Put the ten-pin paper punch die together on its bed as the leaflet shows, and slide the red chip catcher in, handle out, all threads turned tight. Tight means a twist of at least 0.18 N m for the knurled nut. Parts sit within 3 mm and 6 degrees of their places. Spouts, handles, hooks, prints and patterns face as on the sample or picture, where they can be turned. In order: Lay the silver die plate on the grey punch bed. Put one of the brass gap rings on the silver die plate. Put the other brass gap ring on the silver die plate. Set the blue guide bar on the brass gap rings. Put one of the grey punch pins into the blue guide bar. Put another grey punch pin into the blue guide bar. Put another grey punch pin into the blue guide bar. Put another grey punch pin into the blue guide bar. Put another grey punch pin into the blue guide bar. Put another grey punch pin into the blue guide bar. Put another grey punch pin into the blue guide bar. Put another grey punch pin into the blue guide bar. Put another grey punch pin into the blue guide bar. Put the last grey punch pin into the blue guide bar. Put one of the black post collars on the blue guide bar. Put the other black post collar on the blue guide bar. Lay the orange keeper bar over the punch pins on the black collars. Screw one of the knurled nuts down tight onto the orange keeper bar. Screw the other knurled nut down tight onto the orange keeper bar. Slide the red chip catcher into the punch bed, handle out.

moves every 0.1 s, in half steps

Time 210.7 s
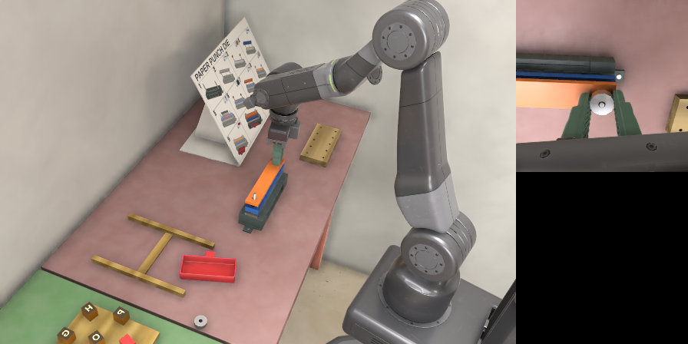C540 R524707506500600500527500596024e568589451

R499498497500528500500
R499498497500510500500
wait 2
R501498498500500500512
hold
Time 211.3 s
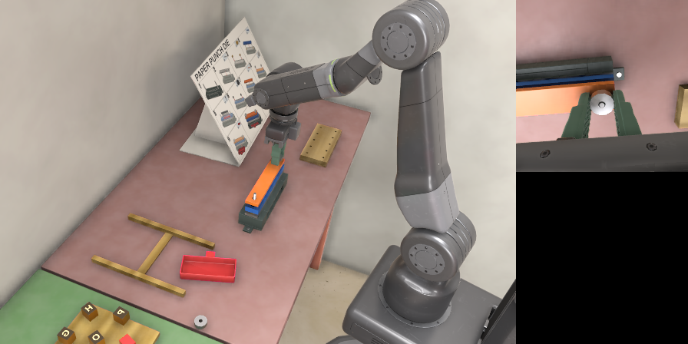C540 R524707506500600500536500593024e568589451

hold
hold
hold
hold
R501500498500476500500
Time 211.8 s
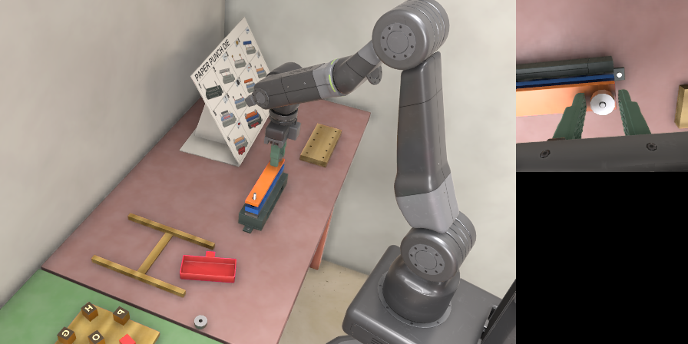C540 R524707506500600500536500593036e568589451

R501500498500434500500
R501498498500406500500
R501498498500396500500
R500498500500394500500
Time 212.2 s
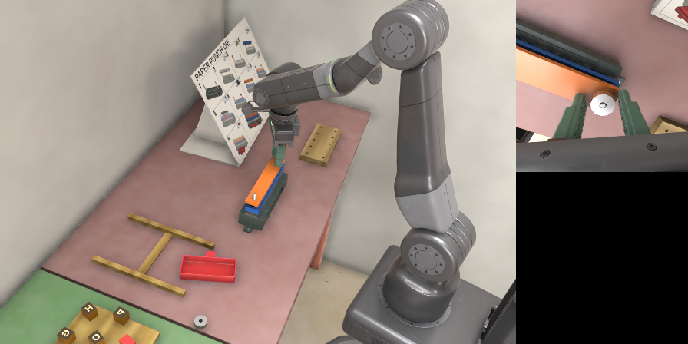C540 R524707506500600500477500597036e568589451

R502500501500394500500
R503500499500396500500
R503498499500396500500
R501498498500394500500
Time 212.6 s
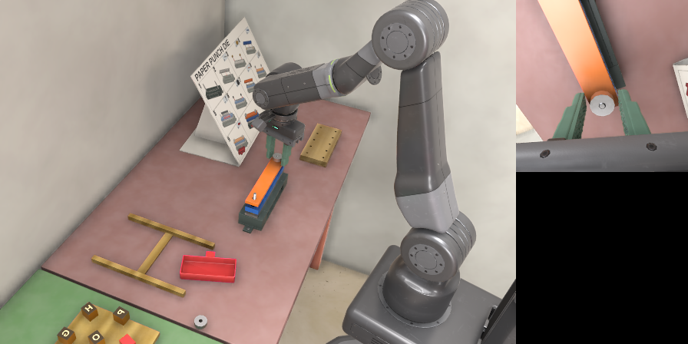C540 R524707506500600500415500553036e568589451

R501498498500394500500
R501500498500396500500
R503498499500396500500
R503498499500394500500
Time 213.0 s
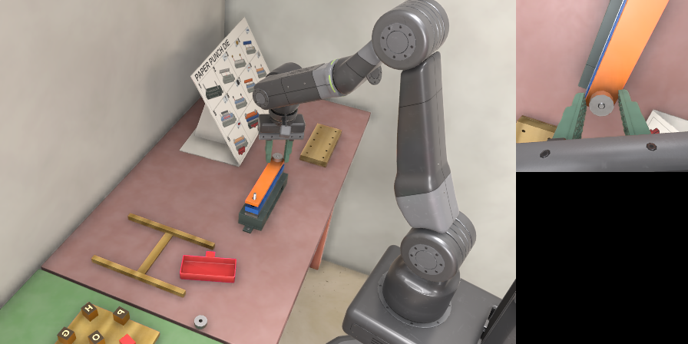C540 R524707506500600500402500479036e568589451

R501498498500394500500
R501500498500394500500
R501500498500394500500
R502498501500396500500
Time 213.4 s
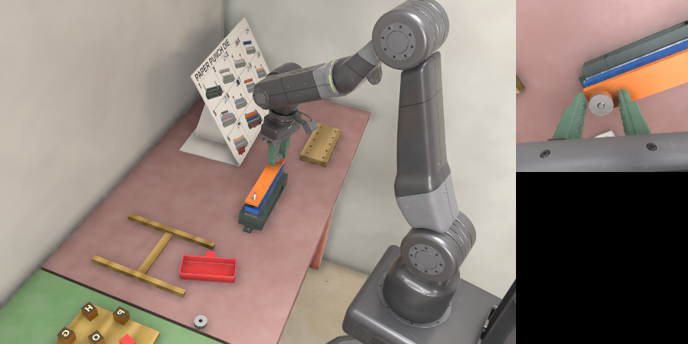C540 R524707506500600500438500421036e568589451

R502498501500396500500
R501498498500394500500
R501500498500394500500
R501498498502410501500
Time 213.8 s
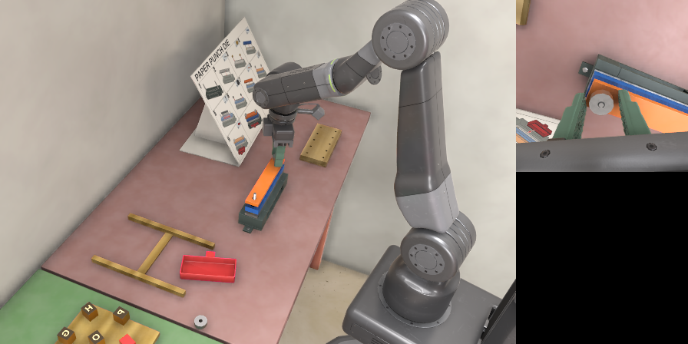C540 R524707506500600500521500402036e568589451

R503498499502438501500
R503498499500458500500
R501500498500466500500
R501500498500466500500
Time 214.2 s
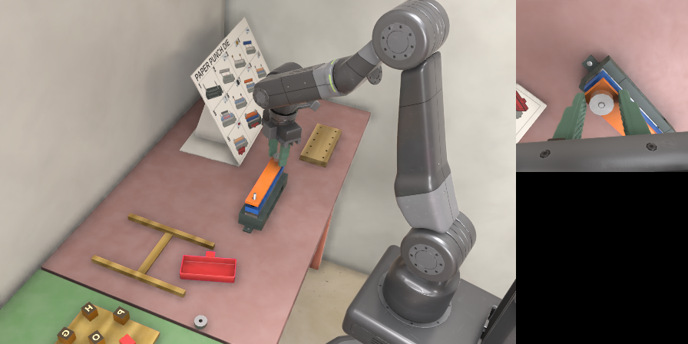C540 R524707506500600500555500417036e568589451

R501498498500466500500
R502498501500450500500
R502498501500422500500
R501500498500426500500
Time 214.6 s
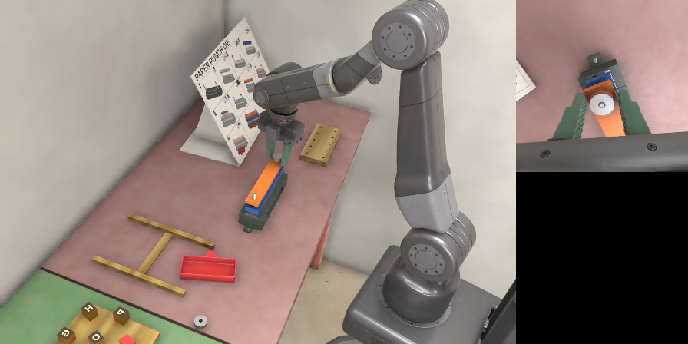C540 R524707507500600500584500445036e568589451

R501500498500460500500
hold
hold
R501498498502502501464
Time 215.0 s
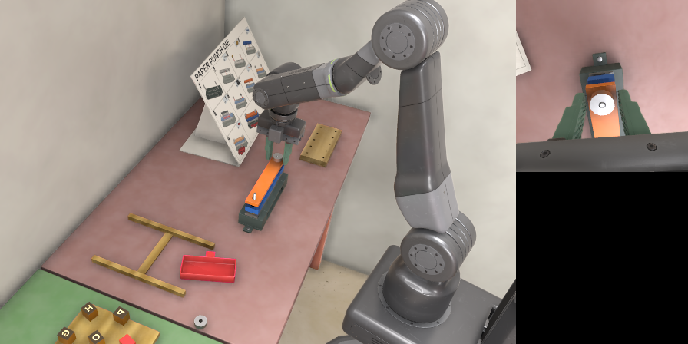C540 R524707506500600500592500461036e568589451

hold
R503498499500500500500
hold
hold
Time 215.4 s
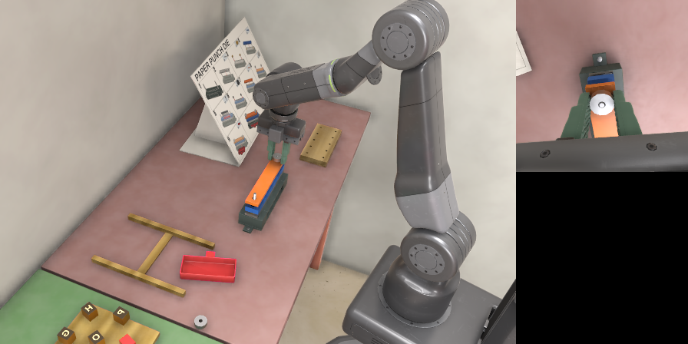C540 R524707506500600500592500460025e568589451

hold
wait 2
R501498498500526500500
R501498498500552500500
R501498498500562500500
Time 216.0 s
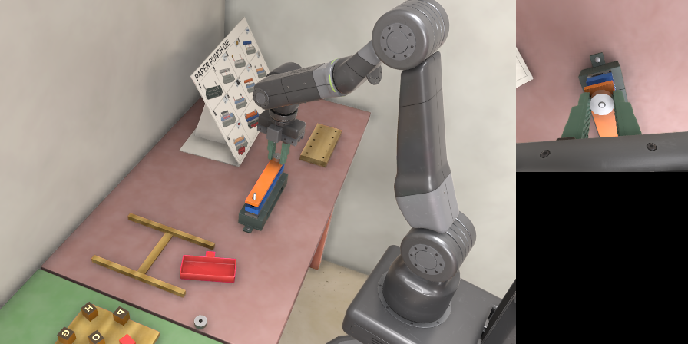C540 R524707506500600500583500444024e568589451

R501498498500562500500
R501498498500562500500
R501498498500562500500
R501498498500562500500
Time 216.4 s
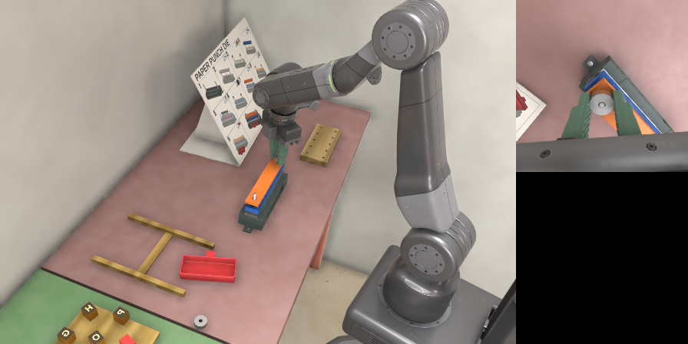C540 R524707506500600500554500416024e568589451

R501498498500562500500
R501498498500564500500
R501498498500564500500
R501498498500562500500
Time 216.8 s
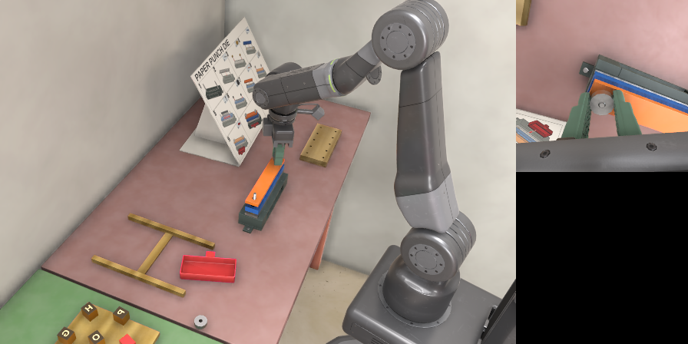C540 R524707507500600500505500400024e568589451

R501498498500562500500
R501498498500562500500
R501498498500562500500
R501498498500562500500
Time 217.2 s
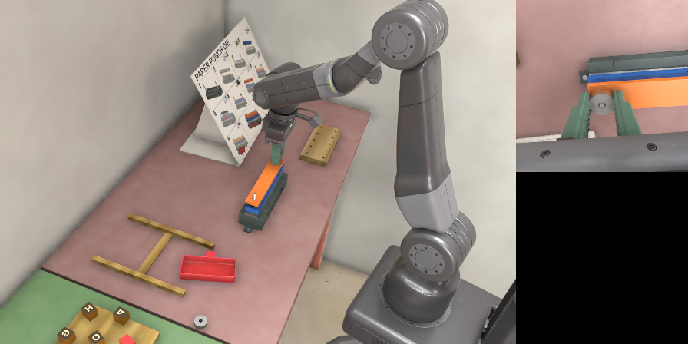C540 R524707507500600500460500408024e568589451

R501498498500562500500
R501498498500562500500
R501498496500564500500
R501498496500564500500
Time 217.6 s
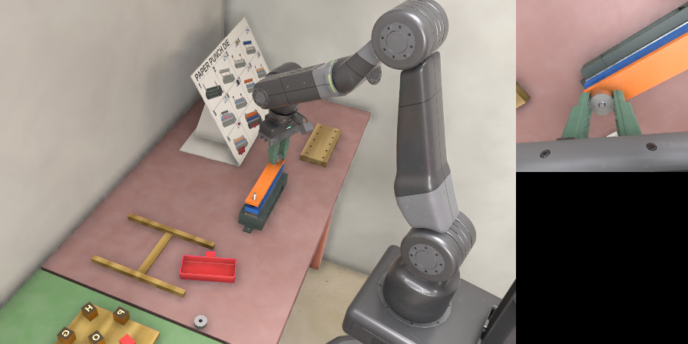C540 R524707507500600500423500436024e568589451

R501498496500562500500
R501498496502562501500
R501498496502562501500
R501498496500562500500
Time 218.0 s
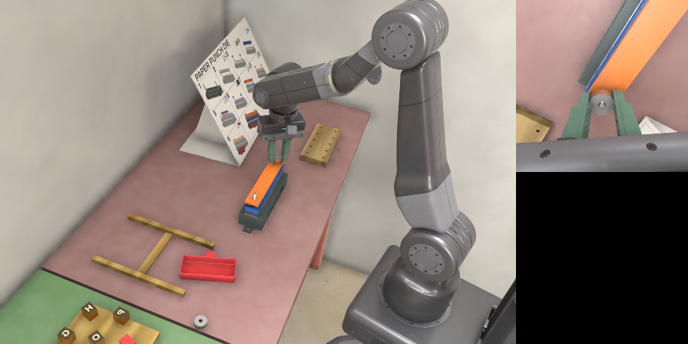C540 R524707507500600500404500472024e568589451

R501498498500562500500
R501498498502562501500
R501498498502562501500
R501498496500562500500
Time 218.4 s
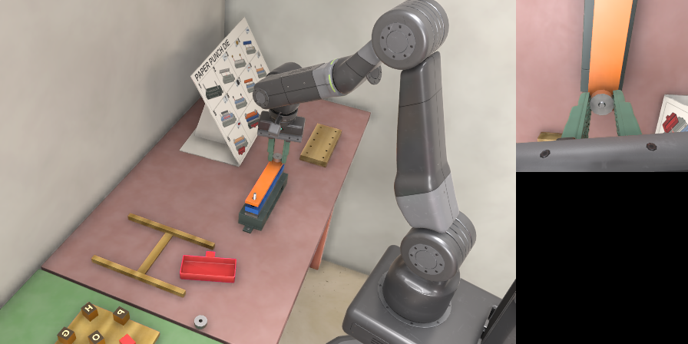C540 R524707507500600500403500523024e568589451

R501498496500564500500
R501498498502564501500
R501498498500562500500
R501498498500562500500
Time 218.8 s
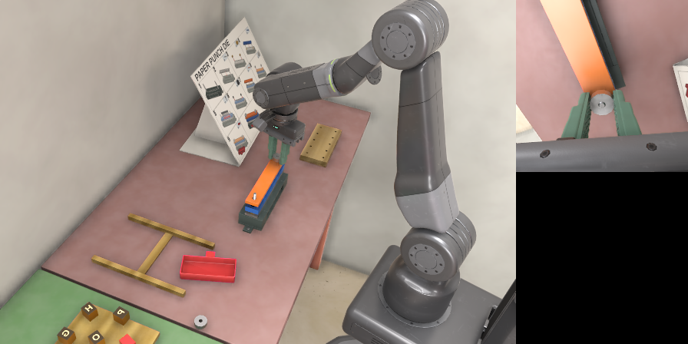C540 R524707507500600500423500564024e568589451

R501498498500562500500
R501498498500562500500
R501498498500562500500
R501498498500564500500
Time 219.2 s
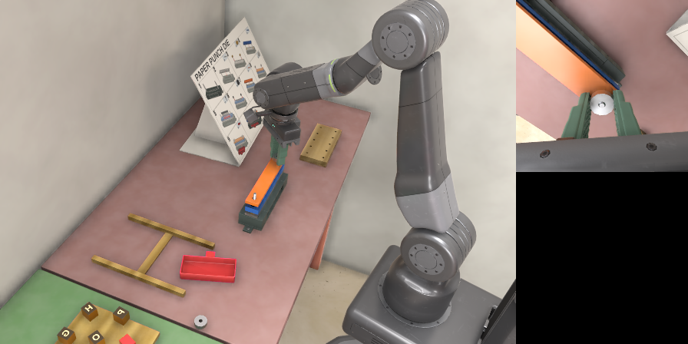C540 R524707507500600500460500592024e568589451

R501498498500564500500
R501498498500562500500
R501498498500558500500
R501498498500538500500
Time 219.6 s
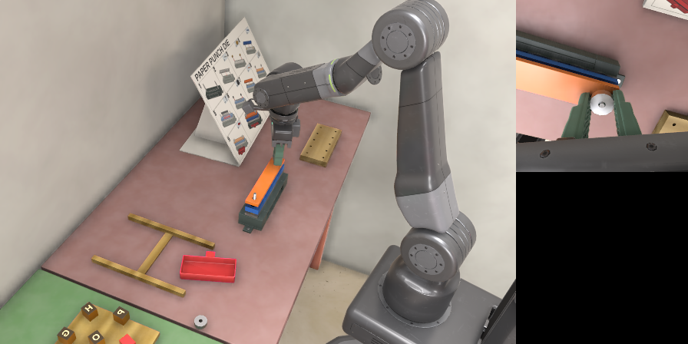C540 R524707507500600500498500600024e568589451

R501498498500516500500
hold
hold
R501498498500514500500
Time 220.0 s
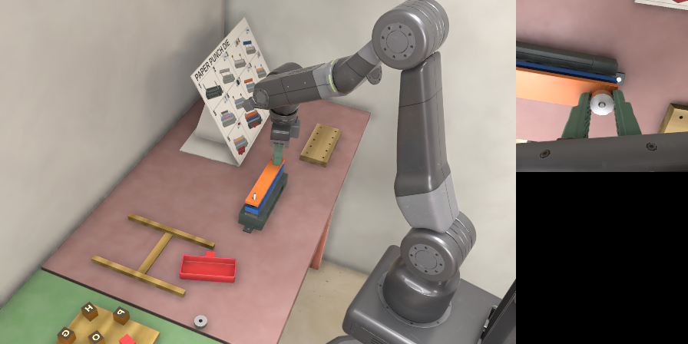C540 R524707507500600500510500600024e568589451

R501498498500524500500
R501498498500530500500
R501498498500530500500
R501498498500520500500
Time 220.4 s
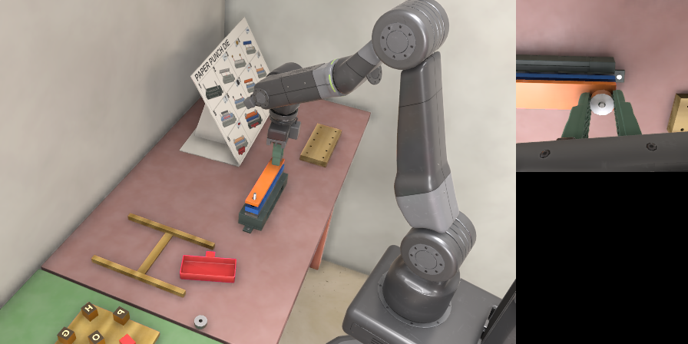C540 R524707507500600500527500596024e568589451

hold
hold
R501498498500500500500
hold
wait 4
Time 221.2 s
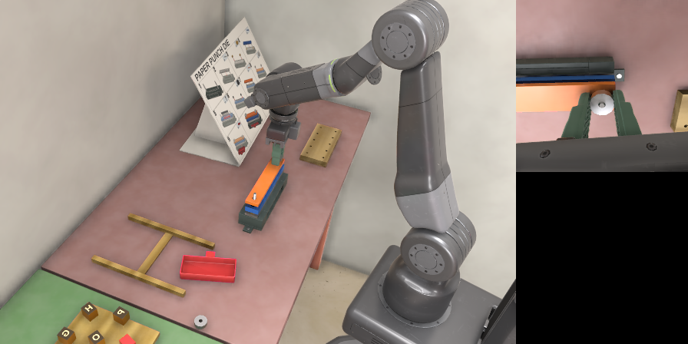C540 R524707507500600500530500595024e568589451

hold
hold
R501498498500500500516
hold
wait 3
